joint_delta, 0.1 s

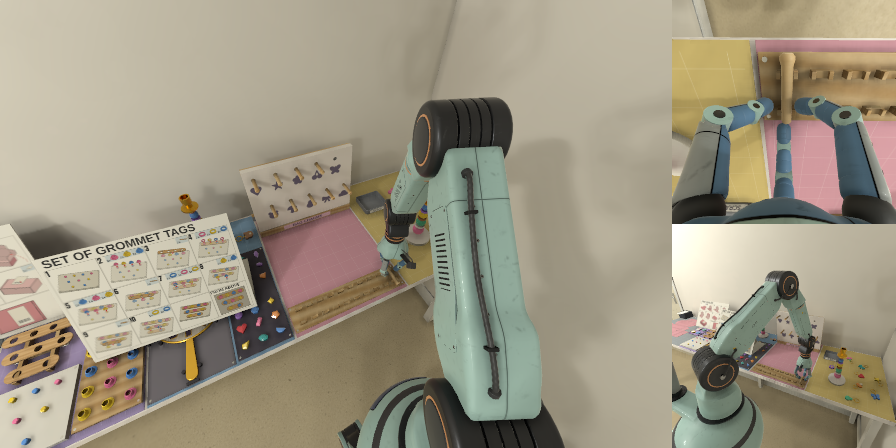R joints 23 42 110 0 26 -84, 400 -190 831, -7 -1 -100, 49 87 -4, 28, tips 0 -22 146, 19 11 146, -19 11 147. Torso joints 310. Base. Head -25 47. Camera 42 176 1562, 62 -29 -73, -42 -91 0

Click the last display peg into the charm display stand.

R505489521495485508501t500500500i500500500m500500500
